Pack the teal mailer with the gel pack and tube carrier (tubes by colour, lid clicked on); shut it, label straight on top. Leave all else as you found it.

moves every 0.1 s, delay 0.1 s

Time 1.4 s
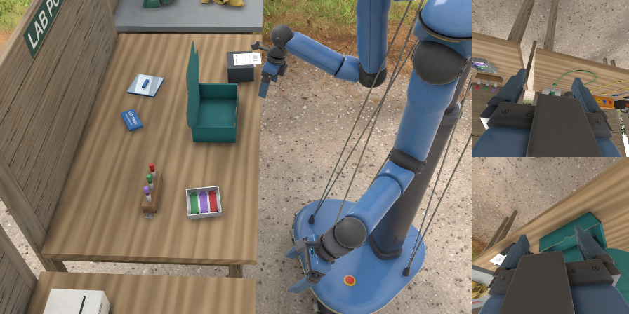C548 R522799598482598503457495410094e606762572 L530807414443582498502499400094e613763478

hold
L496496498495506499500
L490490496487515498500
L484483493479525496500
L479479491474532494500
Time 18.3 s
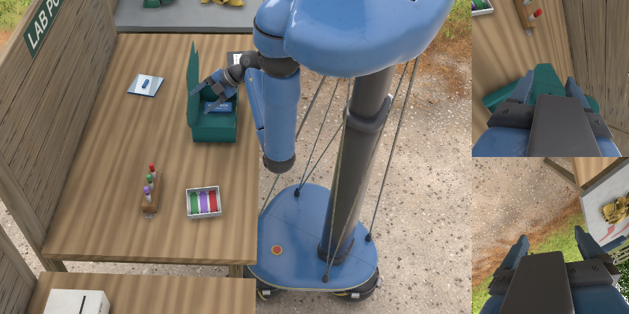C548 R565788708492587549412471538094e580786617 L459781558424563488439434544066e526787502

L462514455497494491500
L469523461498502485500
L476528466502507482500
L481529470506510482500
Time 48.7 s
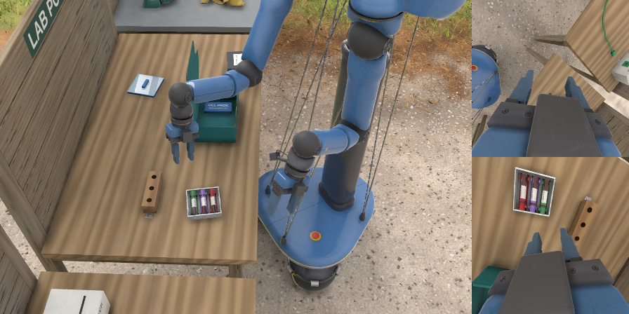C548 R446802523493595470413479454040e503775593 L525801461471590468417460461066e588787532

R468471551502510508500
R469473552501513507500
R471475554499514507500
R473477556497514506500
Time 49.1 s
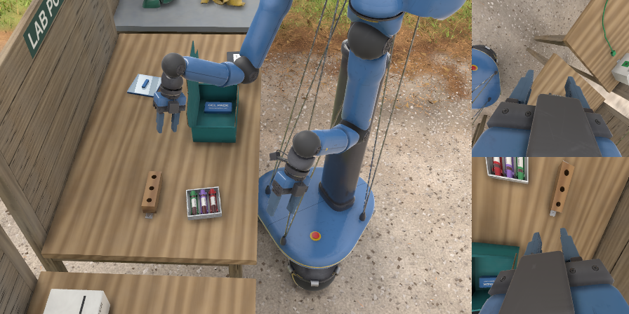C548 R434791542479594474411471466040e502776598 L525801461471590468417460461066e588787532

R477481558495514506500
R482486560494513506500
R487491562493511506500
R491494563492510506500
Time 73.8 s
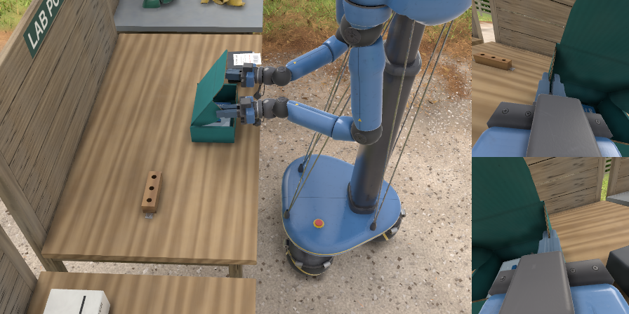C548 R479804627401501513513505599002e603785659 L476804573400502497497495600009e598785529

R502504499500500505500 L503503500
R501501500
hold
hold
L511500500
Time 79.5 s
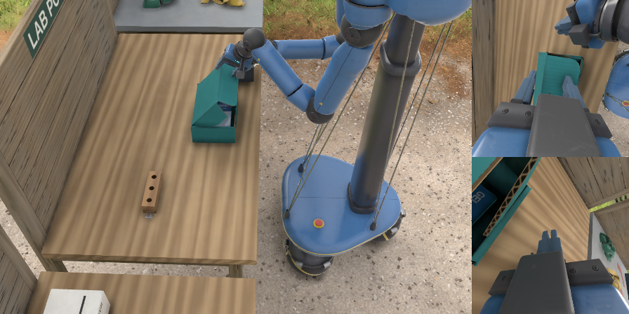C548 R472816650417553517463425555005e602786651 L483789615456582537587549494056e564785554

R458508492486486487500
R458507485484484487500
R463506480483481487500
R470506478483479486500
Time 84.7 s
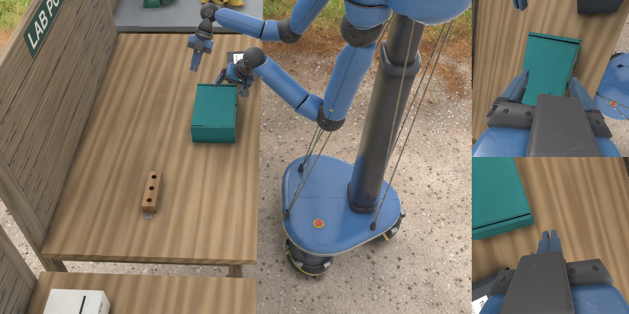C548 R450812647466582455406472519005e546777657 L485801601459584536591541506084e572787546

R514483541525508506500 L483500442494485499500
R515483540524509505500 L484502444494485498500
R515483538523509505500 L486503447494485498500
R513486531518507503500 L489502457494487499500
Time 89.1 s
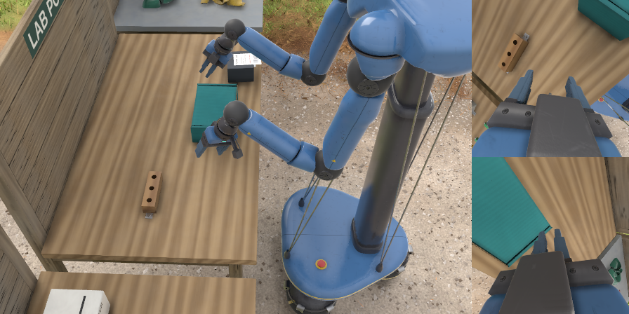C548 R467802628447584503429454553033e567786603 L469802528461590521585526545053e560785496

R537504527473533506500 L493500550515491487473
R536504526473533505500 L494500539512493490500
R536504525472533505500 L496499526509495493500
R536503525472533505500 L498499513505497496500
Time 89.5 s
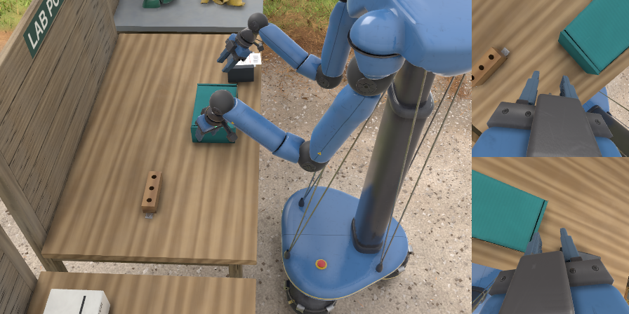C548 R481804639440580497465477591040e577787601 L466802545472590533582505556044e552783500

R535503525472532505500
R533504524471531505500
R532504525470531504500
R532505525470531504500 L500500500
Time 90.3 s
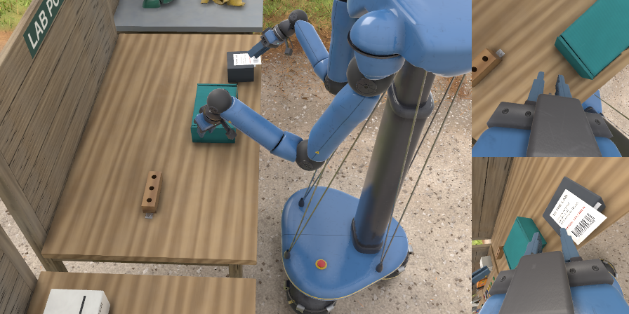C548 R511807661423564495548562562040e585787592 L466802547473590535581502558026e550782501

R528511524468525506500
R522511520473520505500
R516509515480515503500
R508505508490508501500
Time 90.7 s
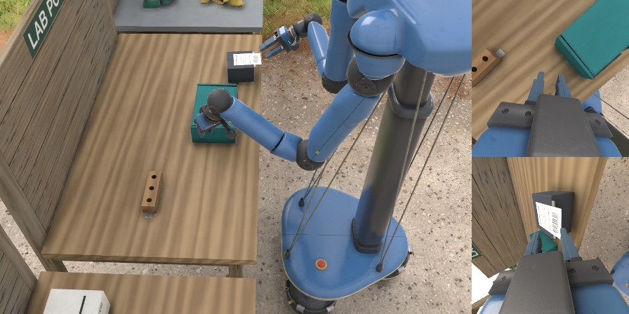C548 R522812671417555496555583510040e583787594 L466802547473590535581502558026e550782501

R502502502497502500500
hold
hold
R490506499
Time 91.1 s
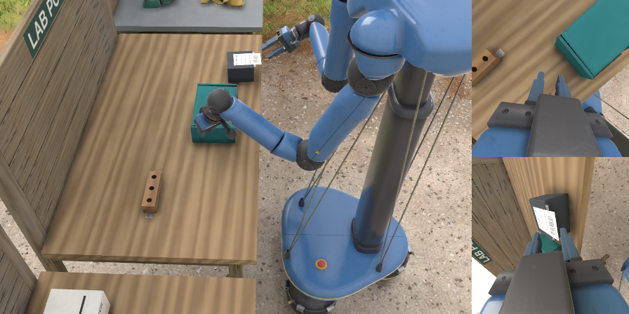C548 R523813672416554496554584502040e583787595 L466802547473590535581502558026e550782501

R481512498501501500500
R480512498
R485509498
R492504499
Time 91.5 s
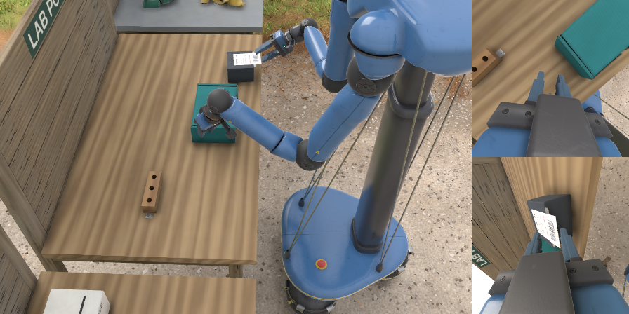C548 R516817671416555497555584502040e583787595 L466802547473590535581502558026e550782501

R498501500
hold
R500500500500500500460
hold
hold
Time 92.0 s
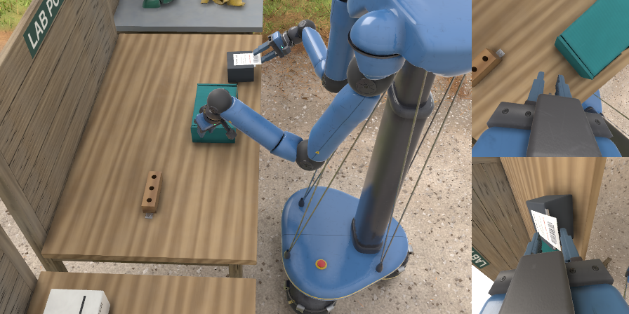C548 R514818671416555497555584502035e583787595 L466802547473590535581502558026e550782501

hold
hold
hold
R502501500
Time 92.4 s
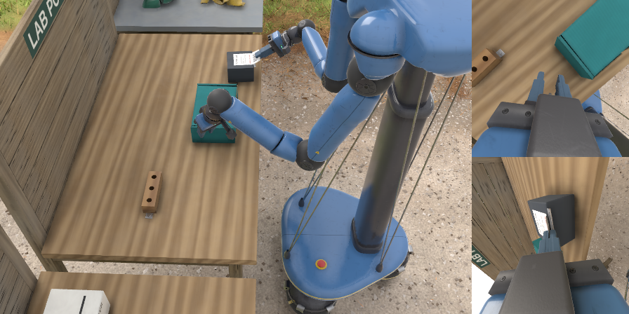C548 R514817671416554498554584502000e583787595 L466802546473590535581502558026e550782501

R501494500
R500481500
R497465500
R494455498
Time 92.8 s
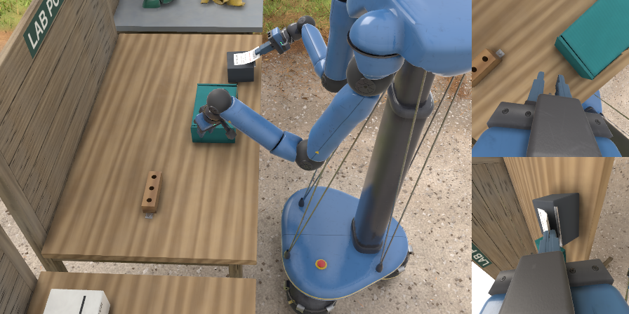C548 R514812672416554497554584502000e583787596 L466802547473590534582502558026e550782501

R489456493501505498500
R484463486502509496500
R478475474500509494500
R474486463499506493500
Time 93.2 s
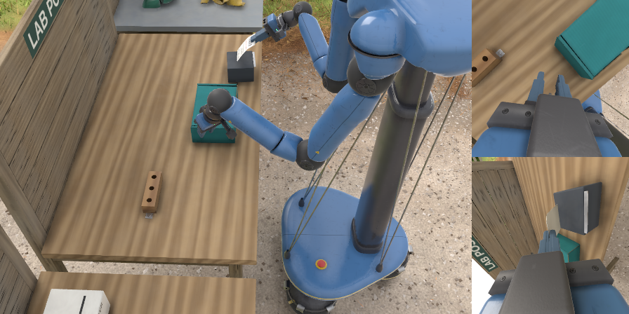C548 R508794667419559506559581499000e583787595 L466802547473590534581502558026e550782501

R472493457498503494500
R472498455498501494500
R473501455498500495500
R474501455499500497500
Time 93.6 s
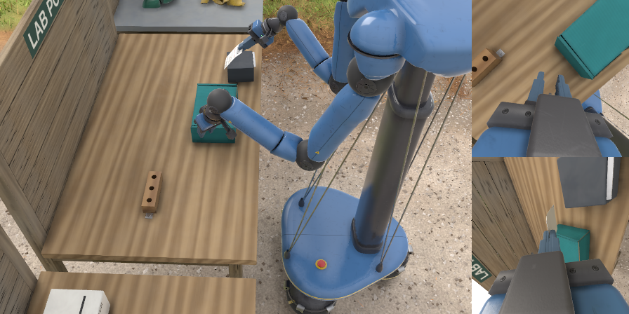C548 R496792648426567508567574494000e588787591 L466802547473590535581502558026e550782501

R475502453500500500500
R476502452500500503500
R478502451500499505500
R479503451500498507500
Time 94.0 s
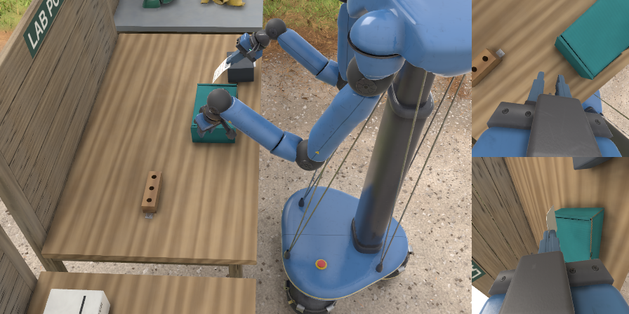C548 R485792627425566508566575494000e594786592 L466802547473590534581502558026e550782501

R480505450500497508500
R482505451500497508500
R485505459500496507500
R489505469500496505500
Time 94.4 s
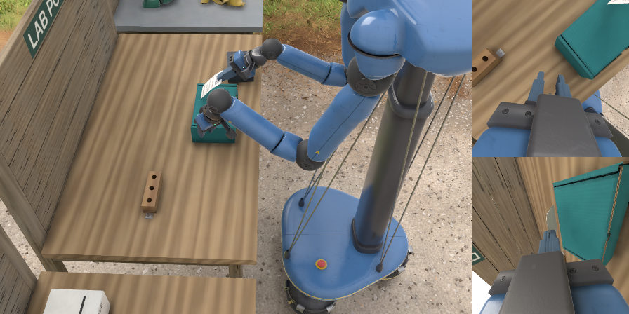C548 R476794603417556505556583497000e600785597 L466802547473590535581502558026e550782501

R494504484
R498501495
hold
hold
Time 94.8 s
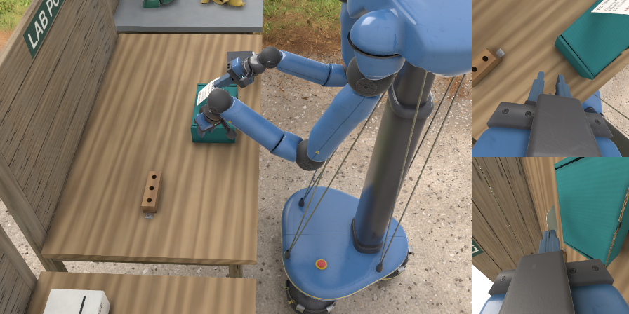C548 R474795599416555504555584498000e600786598 L466802547473590535581502558026e550782501

hold
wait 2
R501501501
hold
hold
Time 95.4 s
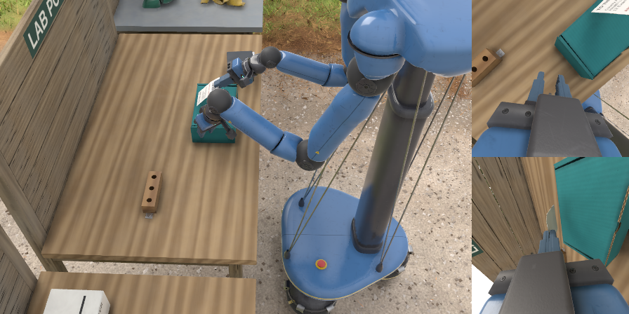C548 R475795599416555504555584498000e600786598 L466802547473590535581502558026e550782501

R500499500
hold
R501504500
R502512499500500501500
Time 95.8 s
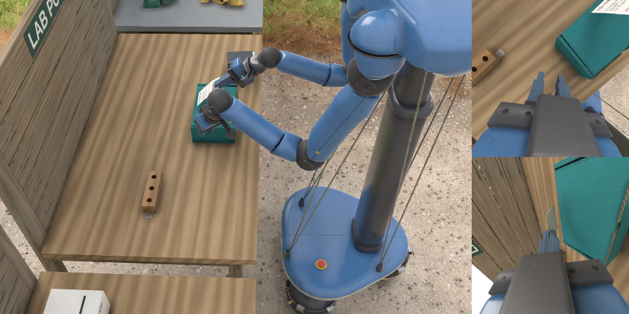C548 R475795599416555504555584498000e600785598 L466802547473590535581502558026e550782501

R504517499
R506518499
R508516500
R510516500
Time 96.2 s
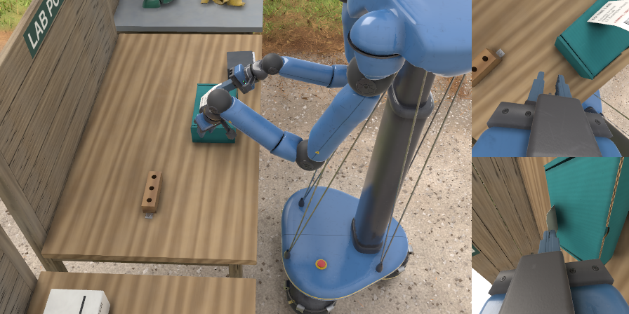C548 R477803599416554504554584498000e604785598 L466802547473590535581502558026e550782501

R510517499
R509518499
R507518500
R505516500
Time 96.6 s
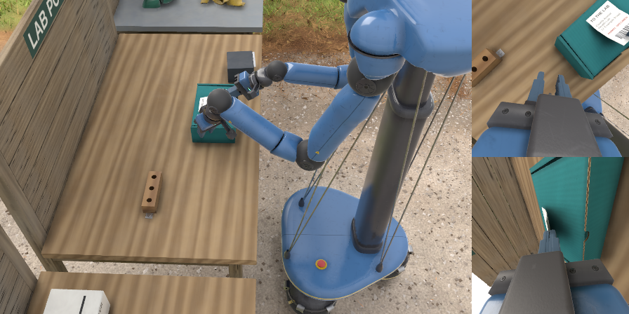C548 R481810599416554504554584498000e609783598 L466802547473590535581502558026e550782501

R503512500500500500513
hold
hold
hold
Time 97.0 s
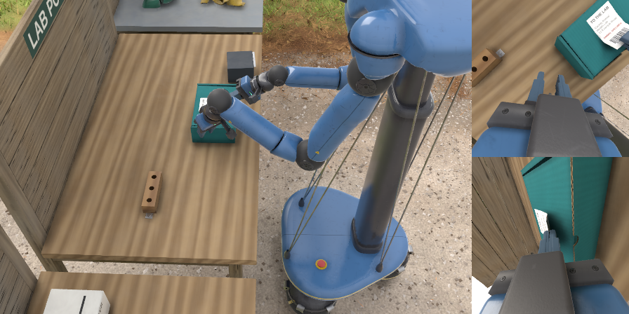C548 R482814599416554504554584498000e611783598 L466802547473590535581502558026e550782501

R500500500
hold
hold
hold
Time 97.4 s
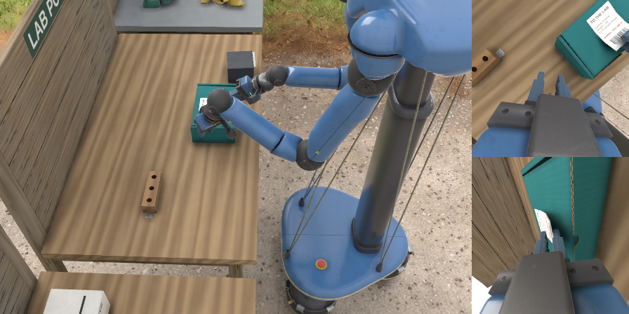C548 R482815599416554504554584498013e611783598 L466802547473590535581502558026e550782501

R509497499 L499499512501501501500
R518493499500500499540 L499499527502502501500
R526486501500500496540 L499498543503502502500
R529481505501500492540 L498497554505502503500
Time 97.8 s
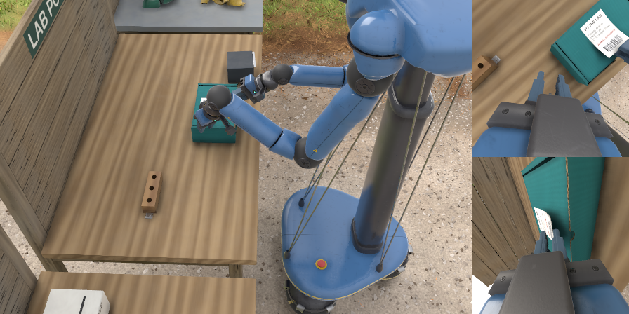C548 R487812599417555504555583498013e615781599 L465802555473589537582502557026e549782503

R526483516503501487540 L498498560505502502500
R519487527504502482540 L498500561505502501500
R513489538505503480540 L498502561504501501500
R510490546505504480500 L498506559502499500500
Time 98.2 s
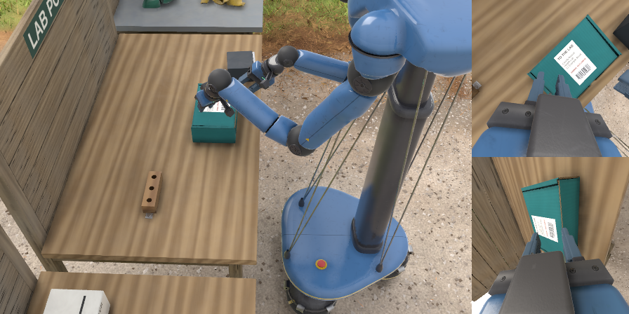C548 R497805607431571508572570500051e617780595 L464801581472585544584500554026e544778512

R509491551505505480500 L498514552499498499500
R508491551504504481500 L499522542495497498500
R506493542502503485500 L500527525493498498500
R504495529501502489500 L501528508494498498500
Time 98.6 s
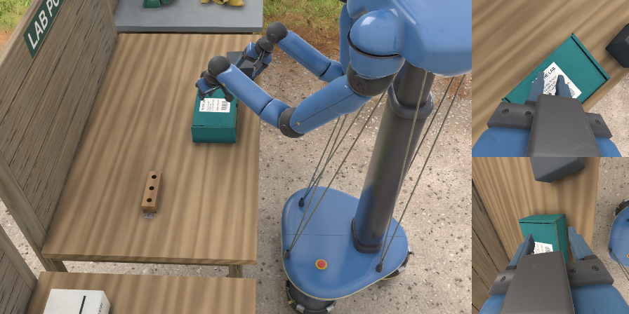C548 R501801628453587516588547499070e597786592 L464809602472588539582501557026e539771525

R502497515501501494500 L501523500497499499500
L500516499
L500508499
L501502499
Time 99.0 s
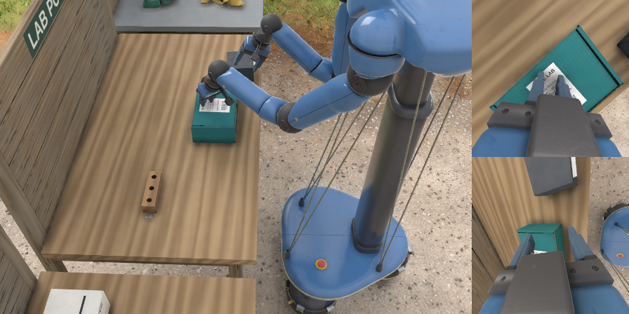C548 R502800634460590518591541499070e589787595 L464817603473590535582502557026e538769528

L503495499
L507487499
L518487499
L528495498
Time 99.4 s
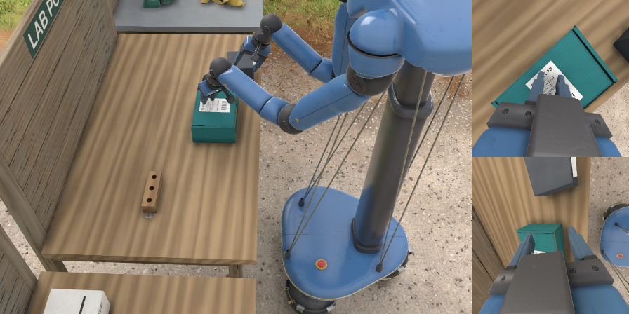C548 R501801634460590518591541499070e588787595 L468814603473590535582502557026e540771527

L529502498
L525507498
L514511499
L504513500
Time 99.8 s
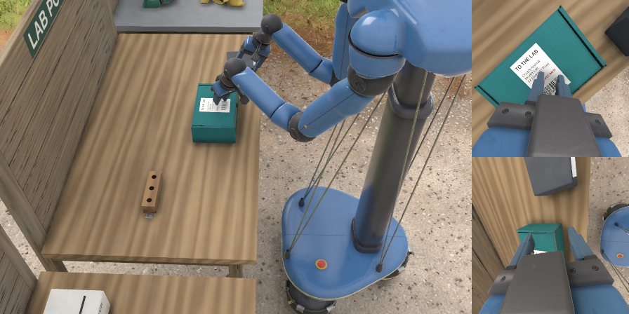C548 R502800634460590518591541499070e588787595 L478816602473590535582502557026e547775524

L500508500
hold
hold
L501493500
L500482499500500500540
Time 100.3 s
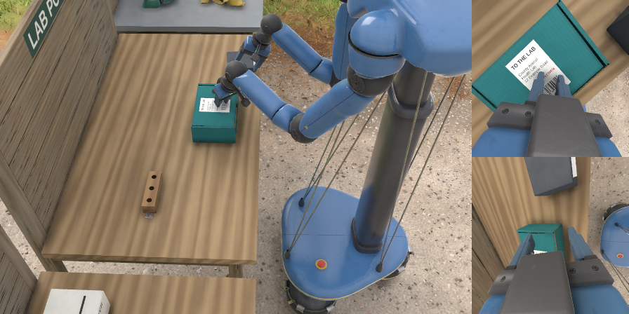C548 R502800634460590518591541499070e588787595 L478818602473590535582502557026e548776523

L497472496504501502540
L495469489507502503540
L490475472506502505540
L484485456502500506533
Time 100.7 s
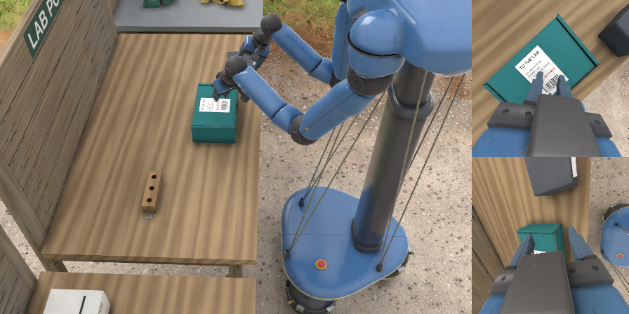C548 R502801634460590518591541499070e588787595 L477807600471587540583501556037e548777521

L481496446498498505500
L481503443496497504500
L481507443494497503500
L482508442493496502500
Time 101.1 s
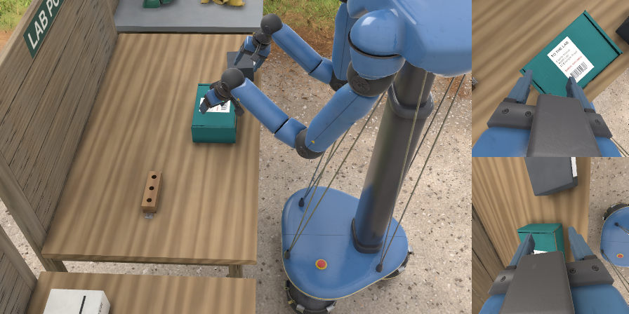C548 R502800634460590518591541499070e588787595 L470804577464585539581508558070e551781510

L482509442493495502500
L482509442493494502500
L483509441493494501500
L483509442493494501500
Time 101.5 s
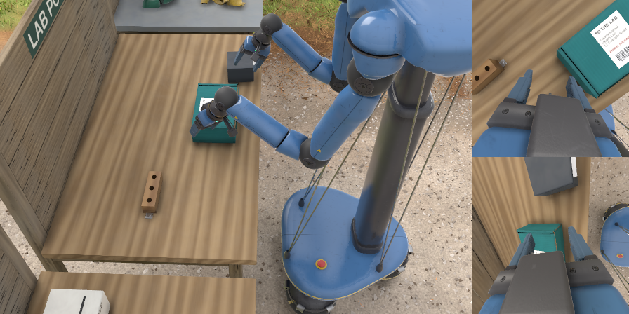C548 R502800634460590518591541499070e588787595 L461808548459587526576517563070e554783501

L483509443493494501500
L485508445493494501500
L488506456494495501500
L492504470495496500500
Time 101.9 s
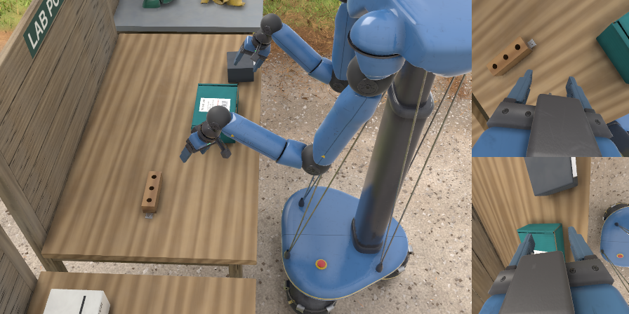C548 R502801634460590518591541499070e588787595 L455812526456589515571524566070e554784497

L495502484
hold
hold
hold
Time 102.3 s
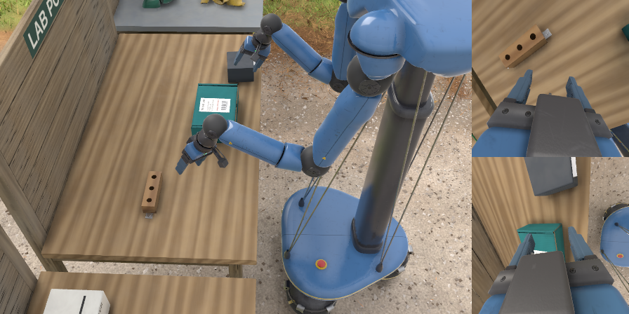C548 R502801634460590518591541499070e588787595 L452813517456589510569526568070e553784496

hold
hold
hold
hold
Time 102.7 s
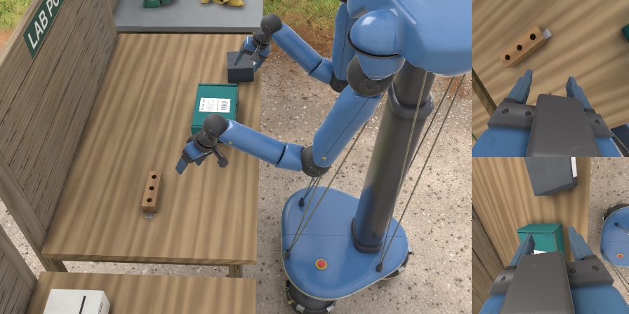C548 R502800634460590518591541499070e588787595 L452813518456589510569527568070e553784496

hold
hold
hold
hold
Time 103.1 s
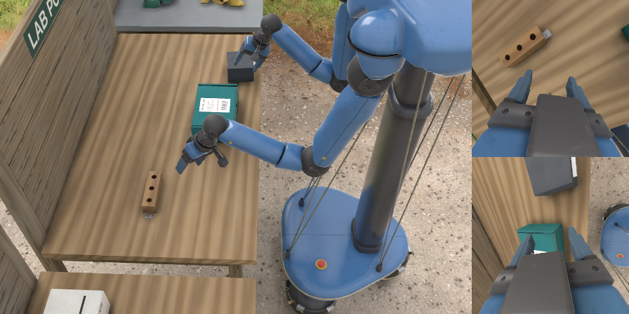C548 R502801634460590518591541499070e588787595 L452813518456589510569527568070e553784496

done
